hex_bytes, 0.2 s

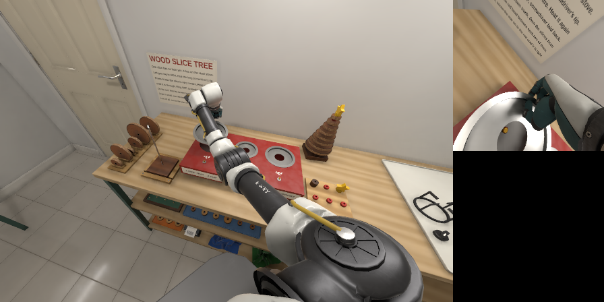R -61 471 673, 0 100 -9, -1 9 100, 0, tips 18 40 104, 19 53 109, 7 45 63, -10 43 56, -22 42 51. Base. Head -36 41. Camera 611, 3 70 71, 100 -4 0

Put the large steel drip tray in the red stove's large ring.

7D381886A7F07FE800FFF800800800800800800800800800800800800800800800800800800800800
